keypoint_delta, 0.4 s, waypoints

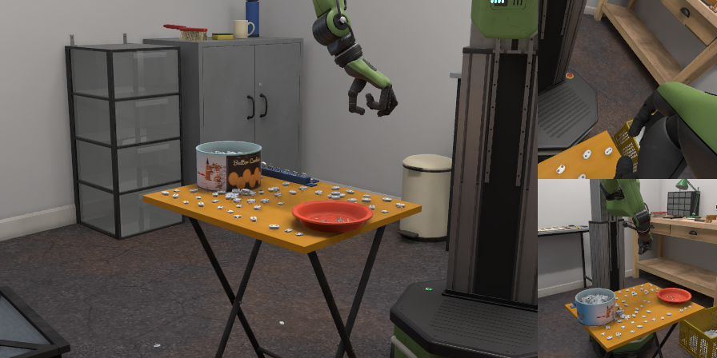R 233 243 1573, -5 100 5, 98 6 -19, 15, tips 17 26 107, 17 68 108, 7 43 74, -10 40 66. Base. Camera 444, 0 24 97, 100 -1 0

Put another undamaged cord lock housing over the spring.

R501596499499500501499500501t500500500m500500500r500500500 B500500500
